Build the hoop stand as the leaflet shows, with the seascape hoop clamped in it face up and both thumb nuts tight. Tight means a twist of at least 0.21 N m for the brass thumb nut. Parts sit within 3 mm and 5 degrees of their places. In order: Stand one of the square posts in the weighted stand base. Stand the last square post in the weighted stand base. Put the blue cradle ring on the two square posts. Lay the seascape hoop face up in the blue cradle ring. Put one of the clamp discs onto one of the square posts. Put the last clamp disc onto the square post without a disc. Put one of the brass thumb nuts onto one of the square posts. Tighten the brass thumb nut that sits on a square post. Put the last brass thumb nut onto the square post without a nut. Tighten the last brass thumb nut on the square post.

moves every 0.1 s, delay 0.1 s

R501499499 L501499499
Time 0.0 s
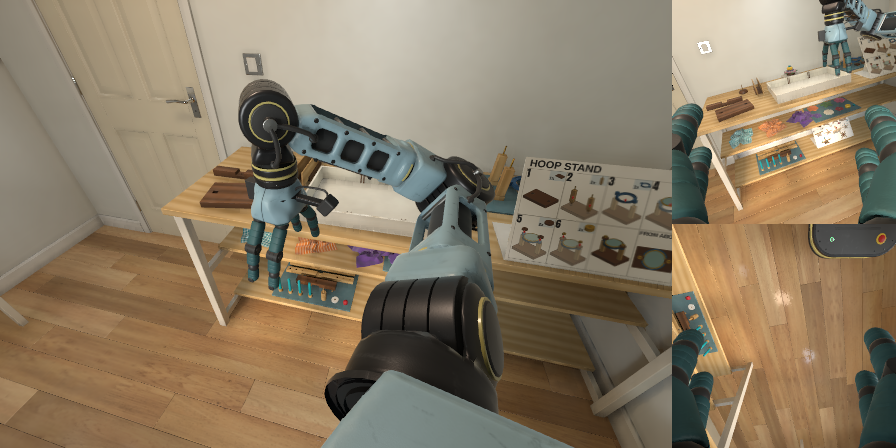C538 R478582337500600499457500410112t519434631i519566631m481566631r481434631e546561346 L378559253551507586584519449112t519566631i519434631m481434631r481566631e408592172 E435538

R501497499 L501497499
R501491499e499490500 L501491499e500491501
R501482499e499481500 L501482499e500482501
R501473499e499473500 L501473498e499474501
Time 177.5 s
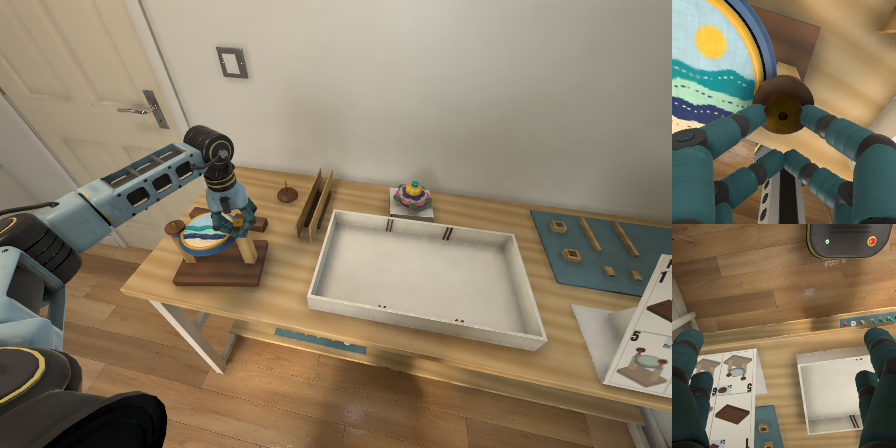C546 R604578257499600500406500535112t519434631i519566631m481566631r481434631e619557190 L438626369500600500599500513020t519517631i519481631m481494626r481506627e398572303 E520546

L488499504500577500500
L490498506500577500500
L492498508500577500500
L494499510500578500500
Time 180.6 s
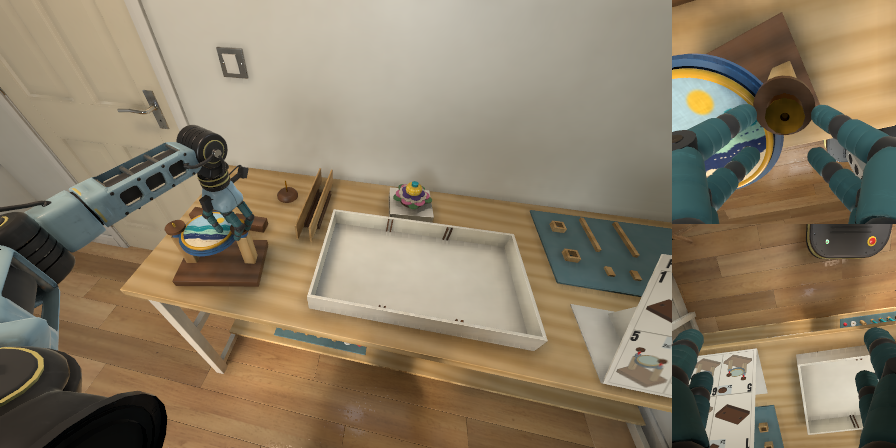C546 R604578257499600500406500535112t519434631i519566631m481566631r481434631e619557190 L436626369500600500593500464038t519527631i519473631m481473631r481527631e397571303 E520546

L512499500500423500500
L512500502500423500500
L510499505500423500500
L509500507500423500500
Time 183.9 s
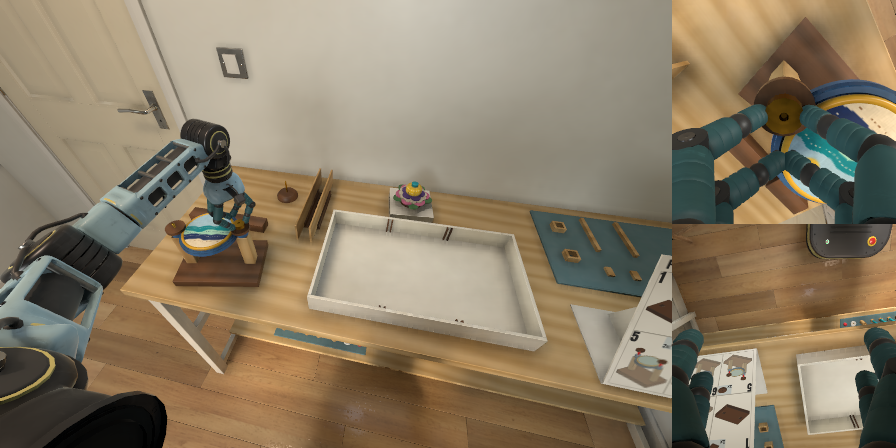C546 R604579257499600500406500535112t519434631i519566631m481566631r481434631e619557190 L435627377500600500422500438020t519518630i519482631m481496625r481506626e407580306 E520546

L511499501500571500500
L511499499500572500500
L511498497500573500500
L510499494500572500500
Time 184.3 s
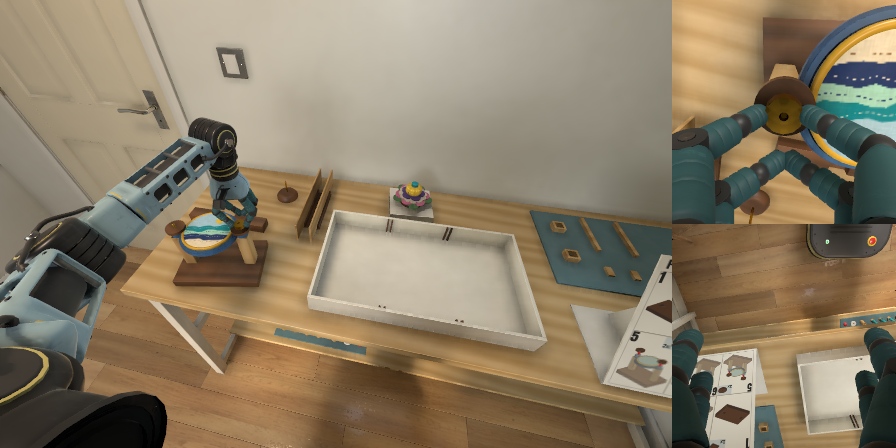C546 R604579257499600500406500535112t519434631i519566631m481566631r481434631e618557190 L438627378500600500401500510020t519518630i519482631m481496626r481506626e408578308 E520546

L509499492500572500500
L508499490500572500500
L506498489500573500500
L504498488500573499500
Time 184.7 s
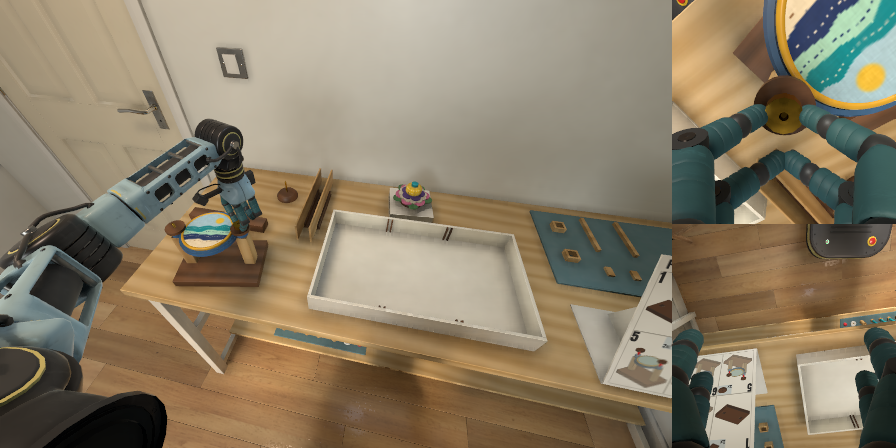C546 R604579257499600500406500535112t519434631i519566631m481566631r481434631e618557190 L441627377500600500432500573020t519518630i519482631m481496626r481506626e407577308 E520546

L501498488500572499500
L499499487500572500500
L496499487500572500500
L495499488500572500500
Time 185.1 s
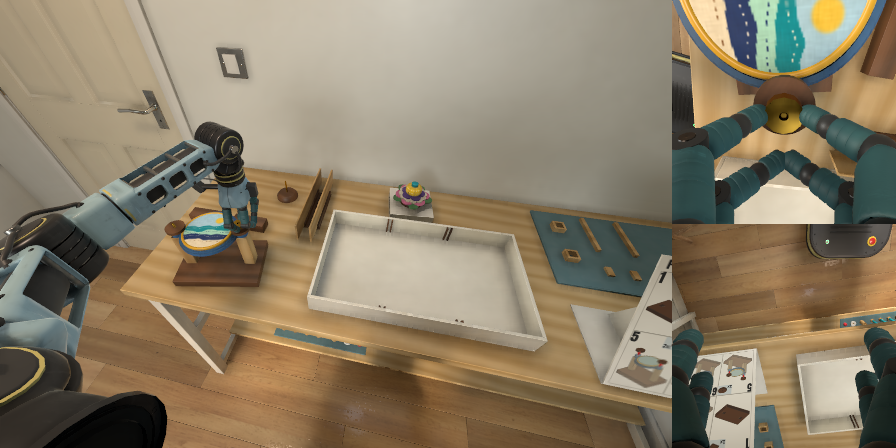C546 R604579257499600500406500535112t519434631i519566631m481566631r481434631e619557190 L443627373500600500517500599020t519518630i519482631m481496626r481506626e404575306 E520546

L493499490500567500500
L493499493500557500500
L494499495500547500500
L494498496500541500500
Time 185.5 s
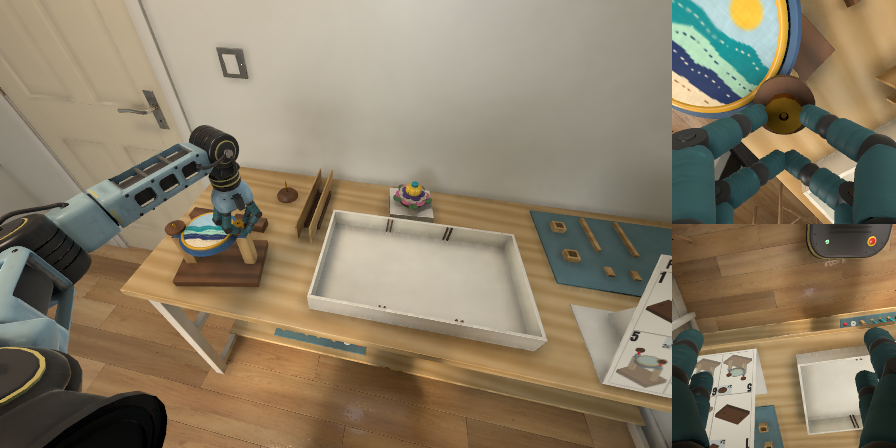C546 R604579257499600500406500535112t519434631i519566631m481566631r481434631e619557190 L441627370500600500581500559020t519518630i519482631m481496626r481506626e400573304 E520546

L494498497500539500500
L494498497500538500500
L494498498500538500500
L494499499500538500500
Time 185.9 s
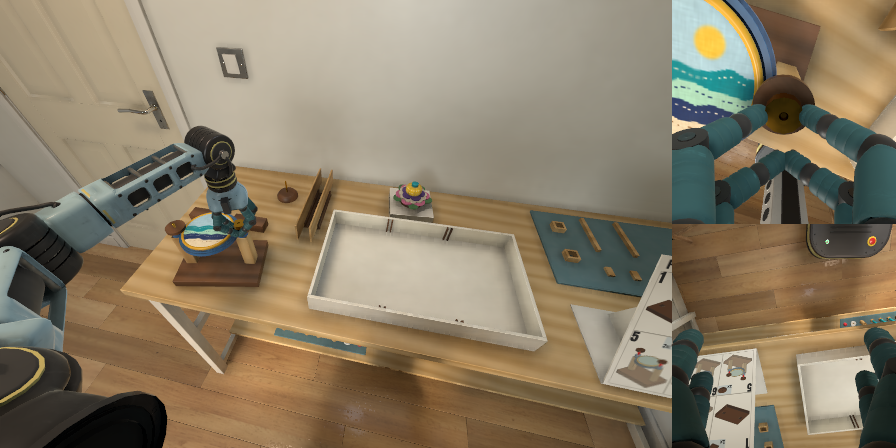C546 R604579257499600500406500535112t519434631i519566631m481566631r481434631e619557190 L439627369500600500598500517020t519517630i519482631m481496626r481506626e399572303 E520546

L495499499500532500500
L496498499500521499500
hold
hold
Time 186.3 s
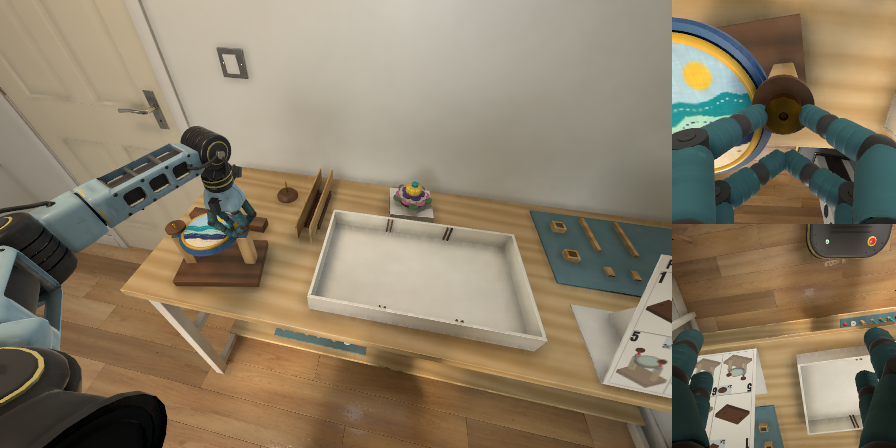C546 R604579257499600500406500535112t519434631i519566631m481566631r481434631e619557190 L437627369500600499598500481020t519517630i519482631m481496626r481506626e398571303 E520546

hold
L500499499501500500500
Li501536479
hold
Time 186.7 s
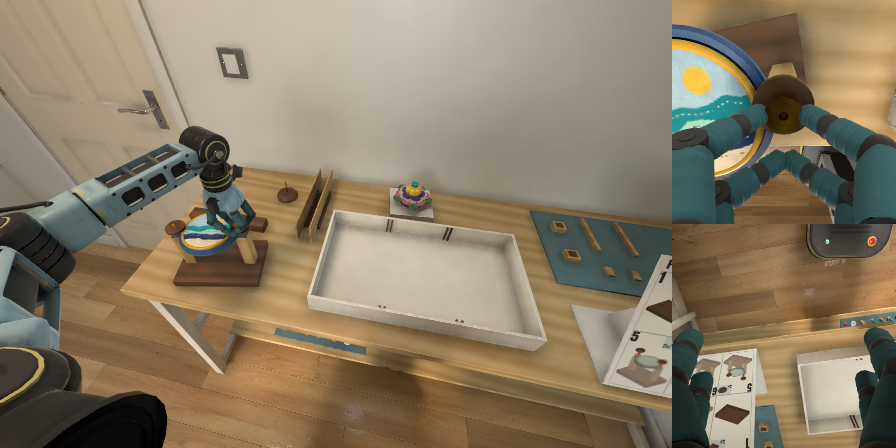C546 R604579257499600500406500535112t519434631i519566631m481566631r481434631e619557190 L437627369500600499597500478020t519517630i519482631m481496626r481506626e398571303 E520546

L500498499500501500500
L499498499500507500500
L498498499500513500500
L497498500500518500500
L497498500500521500500
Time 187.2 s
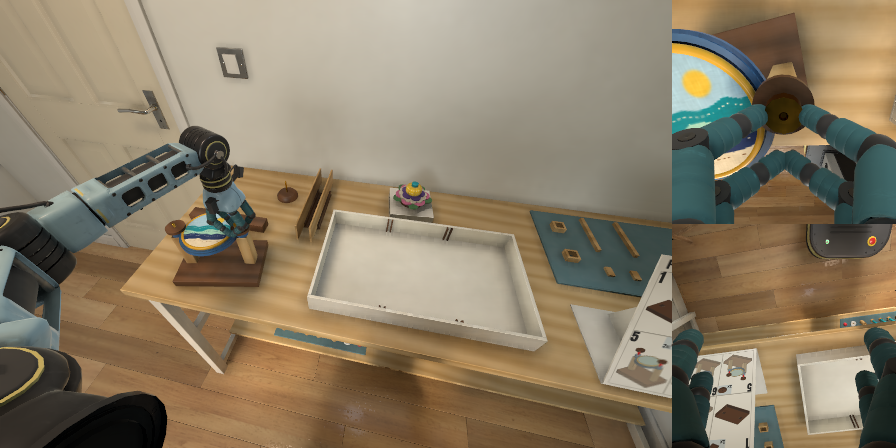C546 R604579257499600500406500535112t519434631i519566631m481566631r481434631e619557190 L437627369500600500596500472020t519517630i519482631m481496626r481506626e398571303 E520546

L497498500500522500500
L497499500501522500500
L497499501501522499500
L497499501500520499500
